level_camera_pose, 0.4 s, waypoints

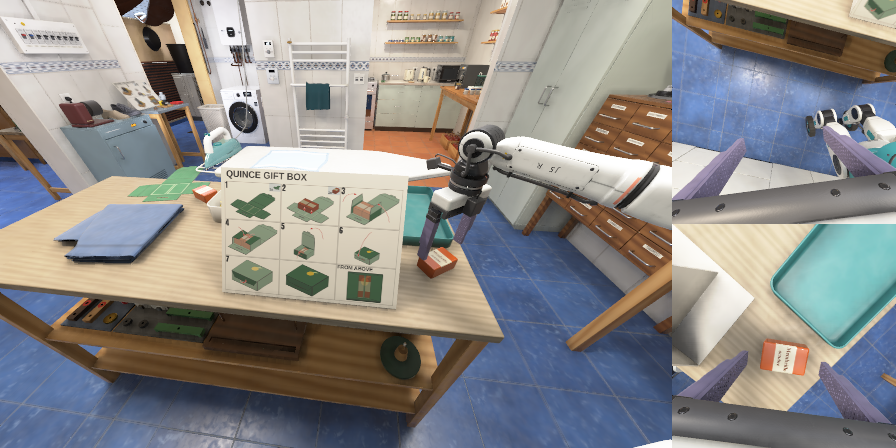R 272 394 426, 0 100 0, 89 0 46, 118. L -453 203 -3, 0 100 0, 97 0 26, 128. Base. Camera 1312, 0 61 80, 100 0 0
R568598356500600500589500546118 L387551249500600500597500526128 B500500500

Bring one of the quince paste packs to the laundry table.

R568613356500600500589500545118
